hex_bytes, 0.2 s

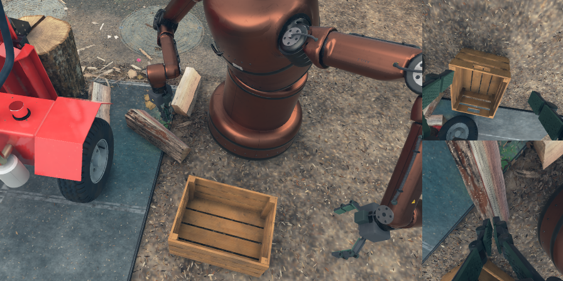R -130 1160 934, 12 99 -7, 64 -3 77, 6. L 485 972 327, -34 93 10, -27 0 -96, 138. Camera 1416, 6 82 57, 100 -7 0

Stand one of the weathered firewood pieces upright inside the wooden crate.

7058168E282F9137FFAB2800800800800800800000
